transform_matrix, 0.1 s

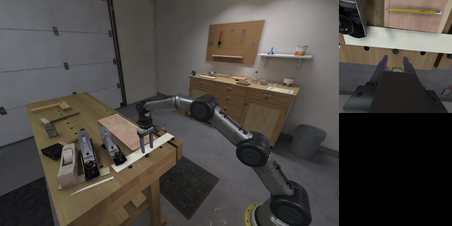R 567 89 59, 1 0 -100, 1 -100 0, 44. Camera 64 434 558, 63 -64 -44, -71 -70 0
matrix: 1.000 0.014 0.007 0.567 0.014 -1.000 0.001 0.089 0.007 -0.001 -1.000 0.059; gripper: 0.044

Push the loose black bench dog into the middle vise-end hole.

matrix: 1.000 0.013 0.003 0.547 0.013 -1.000 -0.001 0.086 0.003 0.001 -1.000 0.101
